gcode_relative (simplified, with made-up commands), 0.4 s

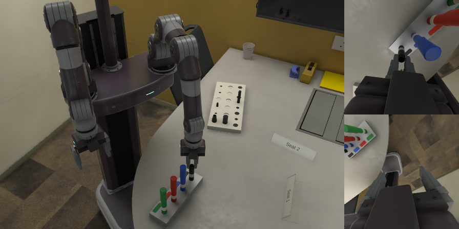R 343 -263 317, 0 0 -100, 0 -100 0, 94. L 418 101 126, 0 -2 -100, -55 -84 1, 19. Base. Camera 1148 -442 1184, -64 40 -65, 54 84 -1

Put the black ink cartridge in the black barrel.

T1 G91 G1 X-1.0 Y-0.1 Z0.3
T2 G91 G1 X-1.2 Y-0.1 Z0.4 A0.0 B0.1 C0.0 S41.9
